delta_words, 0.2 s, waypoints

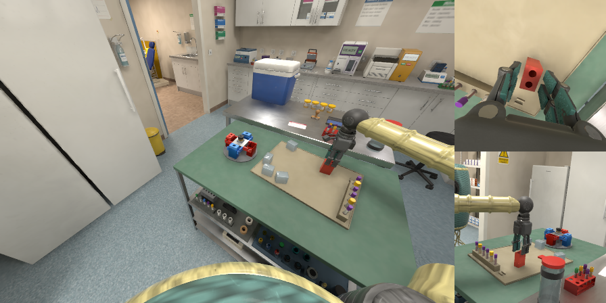R 534 539 574, 1 100 -1, 49 0 87, 46. Base. Head -12 40. Camera 641, -1 64 77, 100 1 0

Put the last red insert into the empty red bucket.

R down 6 tipaway 0 B500500500 E500500
